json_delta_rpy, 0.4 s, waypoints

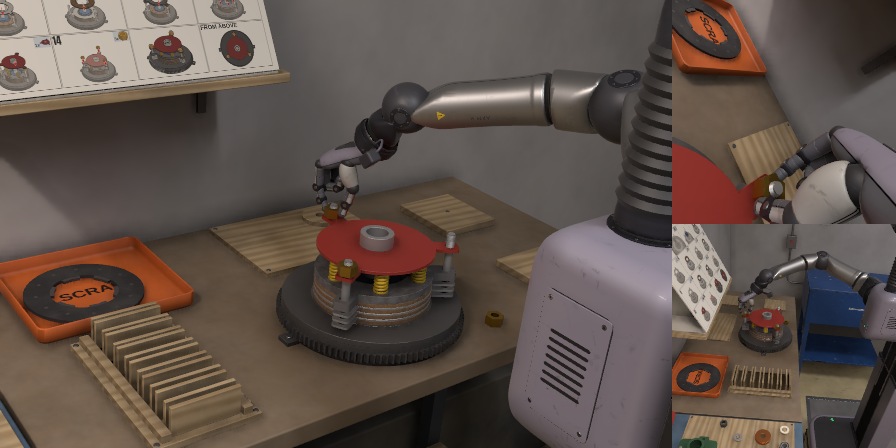R 644 -147 133, 1 0 -100, 95 33 1, 9, tips 13 23 104, 13 53 105, 5 36 56, -8 34 51. Base. Camera -336 640 676, 71 -57 -41, -60 -80 8

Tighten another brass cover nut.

{"arm": {"position": {"x": 0.0, "y": 0.0, "z": 0.2}, "rotation": {"roll": 0.1, "pitch": 0.2, "yaw": -4.5}, "grip": 0.00, "thumb": {"thumb_x": 4.9, "thumb_y": 37.5, "thumb_z": -20.1}, "index": {"index_x": 7.7, "index_y": -36.3, "index_z": -22.1}, "middle": {"middle_x": 0.0, "middle_y": 1.0, "middle_z": -3.9}, "ring": {"ring_x": 0.0, "ring_y": 1.0, "ring_z": -2.9}}, "base": {"forward": 0.0, "left": -0.2, "turn_left": 0.0}}
